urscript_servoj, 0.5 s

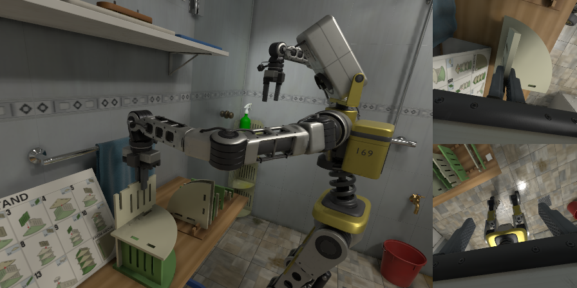R joints 147 24 -109 95 -39 94 -117, 348 -77 521, 0 0 -100, 0 -100 0, 110. L joints 75 66 -68 64 81 -95 -82, 469 527 247, -1 0 -100, -98 -21 1, 7. Torso joints 447. Base. Camera -108 928 602, 57 -77 -28, -79 -61 8
servoj([2.5625, 0.4231, -1.9100, 1.6526, -0.6842, 1.6493, -2.0371]) # right
rq_move(0) # right
servoj([1.3156, 1.1554, -1.1862, 1.1119, 1.4120, -1.6646, -1.4258]) # left
rq_move(238) # left
set_torso([0.447])
set_base([0.000, 0.000, 0.0000])

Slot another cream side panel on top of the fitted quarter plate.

servoj([1.2854, 1.1638, -1.1848, 1.1230, 1.4191, -1.6287, -1.4327]) # left
rq_move(255) # left
